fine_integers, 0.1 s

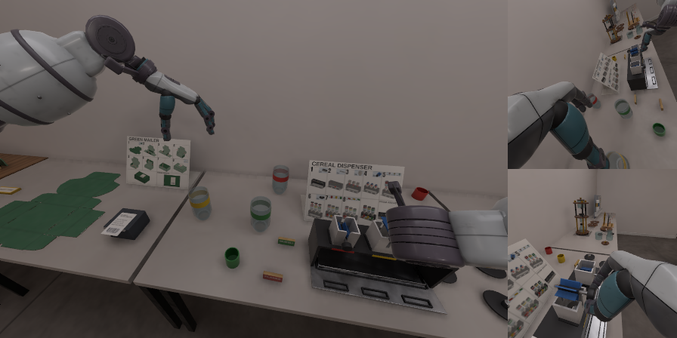R 611 -237 260, 50 9 -86, 21 -98 1, 10, tips 22 37 152, 23 79 154, 9 56 78. L 581 419 486, 2 2 -100, -75 66 0, 110, tips 22 7 153, 30 -123 155, 6 -123 155. Base. Camera 196 35 684, 76 33 -56, 39 -92 0
61074,-23718,25982,-29744,-3192,-8073,1006,2199,3724,15242,2324,7932,15435,884,5608,7816,58096,41868,48597,-12847,28437,114,10993,2161,706,15318,3029,-12343,15463,566,-12311,15474,0,0,0

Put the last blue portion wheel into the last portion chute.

61169,-23801,24217,-29578,-3179,-8605,0,2477,5808,14598,2625,5892,14781,885,5611,7808,58133,41843,48560,-12827,28433,140,10949,2165,704,15320,3024,-12339,15465,569,-12328,15474,5,15,0
